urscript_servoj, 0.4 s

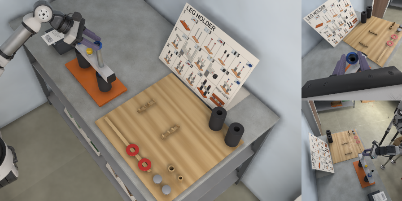R joints -80 80 61 92 72 79 33, 770 225 1084, 53 -52 -67, -70 -71 0, 34. Torso joints 627. Camera 324 -583 2039, 37 41 -83, 74 -67 0
servoj([-1.3971, 1.4023, 1.0638, 1.6112, 1.2613, 1.3766, 0.5676])
rq_move(176)
set_torso([0.627])

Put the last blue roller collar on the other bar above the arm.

servoj([-1.4045, 1.3790, 1.0801, 1.6229, 1.2771, 1.3653, 0.5772])
rq_move(197)
